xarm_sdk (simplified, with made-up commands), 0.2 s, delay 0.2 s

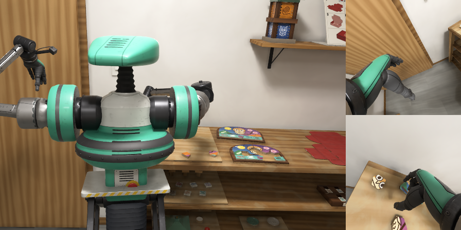R 657 -152 68, 1 -1 -100, 91 -41 1, 49, tips 15 3 125, 15 90 126, 6 44 74, -10 40 66, -21 39 59. L 447 373 328, 1 0 -100, -100 0 -1, 96, tips 15 12 123, 21 -106 124, 4 -106 125, -13 -107 122, -28 -104 102. Base. Camera -942 15 681, 93 -17 -33, -16 -99 5
right.set_servo_cartesian([656.5, -152.3, 68.2, 179.2, 0.0, 66.0])
right.set_gripper_position(433)
right.move_thumb(14.8, 2.8, 124.6)
right.move_index(15.1, 90.0, 125.7)
right.move_middle(6.0, 43.5, 74.2)
right.move_ring(-9.5, 40.4, 65.6)
right.move_little(-21.0, 38.6, 59.1)
left.set_servo_cartesian([446.7, 373.4, 328.4, -179.6, -0.2, -90.0])
left.set_gripper_position(850)
left.move_thumb(15.1, 12.0, 123.1)
left.move_index(21.1, -105.7, 124.2)
left.move_middle(4.0, -106.2, 125.3)
left.move_ring(-12.5, -106.9, 121.6)
left.move_little(-28.1, -104.4, 102.2)
base.move(0.0, 0.0, 0.0)

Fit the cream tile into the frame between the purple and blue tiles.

right.set_servo_cartesian([690.0, -86.5, 51.6, 178.6, 0.1, 61.4])
right.set_gripper_position(431)
right.move_thumb(14.9, 2.9, 124.6)
right.move_index(15.2, 90.2, 125.7)
right.move_middle(5.8, 43.6, 73.4)
right.move_ring(-9.7, 40.6, 64.9)
right.move_little(-20.7, 38.6, 59.3)
left.set_servo_cartesian([446.8, 373.5, 328.7, -179.6, -0.2, -90.0])
